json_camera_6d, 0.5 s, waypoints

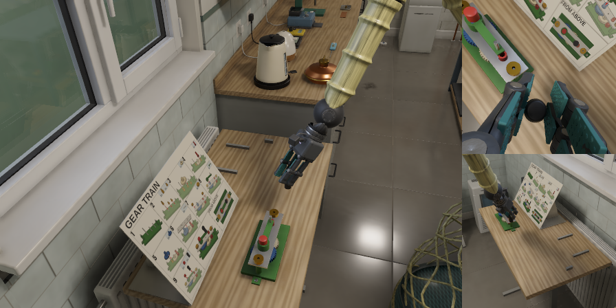R 169 67 1179, -48 80 38, -29 -54 79, 25. Camera 924, -6 -80 -60
{"arm": {"position": [0.169, 0.067, 1.179], "rotation": [-0.831, -0.265, -0.490, -0.290, -0.544, 0.787], "gripper": 0.025}}

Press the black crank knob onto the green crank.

{"arm": {"position": [0.113, 0.121, 1.095], "rotation": [-0.805, -0.241, -0.542, -0.367, -0.516, 0.774], "gripper": 0.015}}
